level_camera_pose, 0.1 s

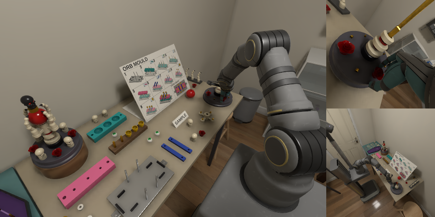R 349 558 761, 0 100 0, 66 0 75, 29, tips 13 11 104, 13 69 105, 6 37 61. Base. Camera 1400, 0 64 77, 100 0 0
R587639440500600500566500575029t500500500i500500500m500500500 B500500500

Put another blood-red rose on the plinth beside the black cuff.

R587633439499600498565502576028i500498500m500500501
